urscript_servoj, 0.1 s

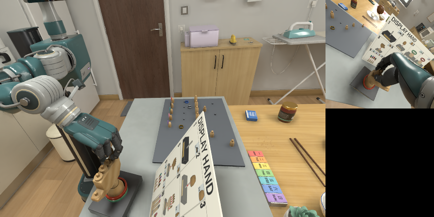R joints 85 119 -81 117 86 -57 14, 335 -516 168, 1 0 -100, 97 -23 0, 9, tips 16 34 124, 24 59 125, 7 57 125, -10 42 56, -22 42 51. Torso joints 647. Base. Camera 498 -838 513, -1 83 -55, 100 -5 -9
servoj([1.4922, 2.0831, -1.4083, 2.0412, 1.5057, -1.0002, 0.2383])
rq_move(232)
set_thumb([0.016, 0.034, 0.124])
set_index([0.024, 0.059, 0.125])
set_middle([0.007, 0.057, 0.125])
set_ring([-0.010, 0.042, 0.056])
set_little([-0.022, 0.042, 0.051])
set_torso([0.647])
set_base([0.000, 0.000, 0.0000])

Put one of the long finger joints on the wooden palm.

servoj([1.4924, 2.0854, -1.4095, 2.0413, 1.5075, -0.9991, 0.2358])
rq_move(255)
set_thumb([0.016, 0.038, 0.123])
set_index([0.024, 0.056, 0.124])
set_middle([0.007, 0.056, 0.125])
set_ring([-0.010, 0.043, 0.056])
set_little([-0.022, 0.041, 0.052])
set_base([0.000, 0.000, 0.0002])
